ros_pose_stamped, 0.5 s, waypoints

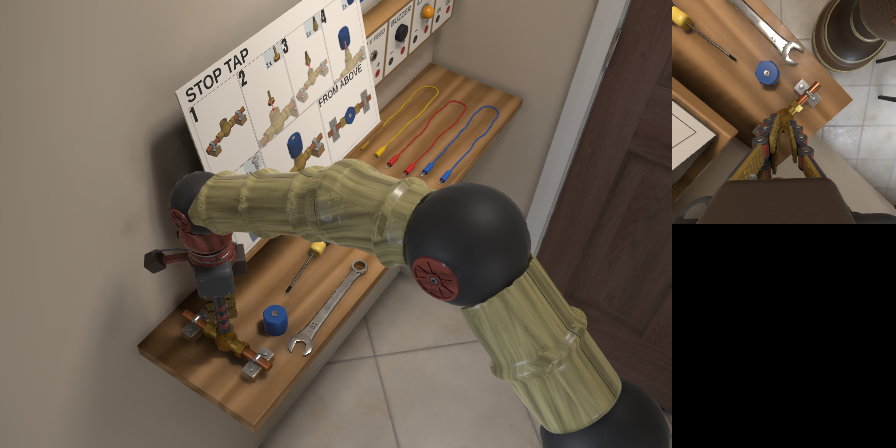R 595 -180 92, 1 -4 -100, -55 83 -4, 13. Camera 206 371 1040, 23 -63 -74, -93 -37 3
pose: {position: {x: 0.5954, y: -0.1797, z: 0.0915}, orientation: {x: 0.288, y: -0.957, z: 0.022, w: 0.001}}
gripper: {position: 0.0134}

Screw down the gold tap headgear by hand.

pose: {position: {x: 0.5957, y: -0.1798, z: 0.0917}, orientation: {x: -0.038, y: -0.999, z: 0.022, w: -0.007}}
gripper: {position: 0.0284}
